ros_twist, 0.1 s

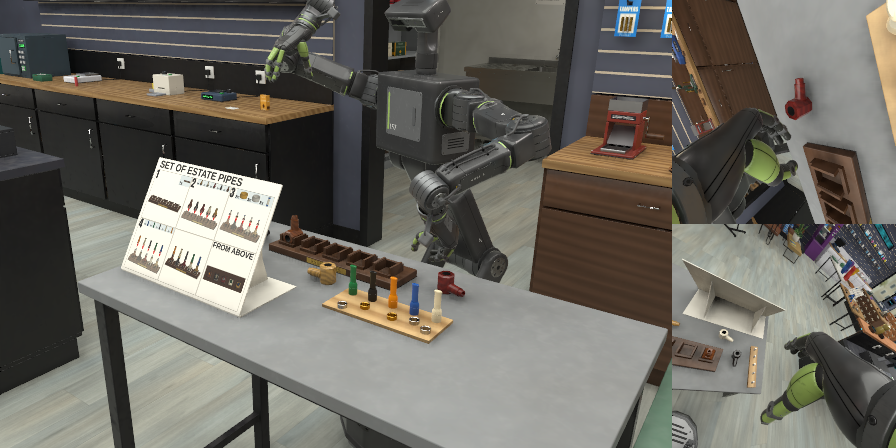R 408 -123 448, 0 0 -100, 100 0 0, 96, tips 15 -12 123, 21 106 124, 4 106 125, -13 107 122, -28 104 102. L 358 421 95, -1 -73 -69, 83 -39 40, 33, tips 15 -23 124, 24 -71 125, 6 -71 125, -10 -40 66, -21 -39 60. Base. Camera 1267 1443 642, -51 -79 -34, -84 54 1

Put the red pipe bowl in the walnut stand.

right_twist: {linear: {x: 0.000, y: 0.000, z: 0.000}, angular: {x: 0.00, y: 0.00, z: 0.00}}
right_gripper: {position: 0.096}
right_thumb: {thumb_x: 0.000, thumb_y: 0.000, thumb_z: 0.000}
right_index: {index_x: 0.000, index_y: 0.000, index_z: 0.000}
right_middle: {middle_x: 0.000, middle_y: 0.000, middle_z: 0.000}
right_ring: {ring_x: 0.000, ring_y: 0.000, ring_z: 0.000}
right_little: {little_x: 0.000, little_y: 0.000, little_z: 0.000}
left_twist: {linear: {x: -0.036, y: 0.080, z: -0.006}, angular: {x: 0.24, y: 0.46, z: 0.53}}
left_gripper: {position: 0.033}
left_thumb: {thumb_x: 0.000, thumb_y: 0.000, thumb_z: 0.000}
left_index: {index_x: 0.000, index_y: 0.000, index_z: 0.000}
left_middle: {middle_x: 0.000, middle_y: 0.000, middle_z: 0.000}
left_ring: {ring_x: 0.000, ring_y: 0.000, ring_z: 0.000}
left_little: {little_x: 0.000, little_y: 0.000, little_z: 0.000}
cmd_vel: {linear: {x: 0.000, y: 0.000}, angular: {z: 0.00}}
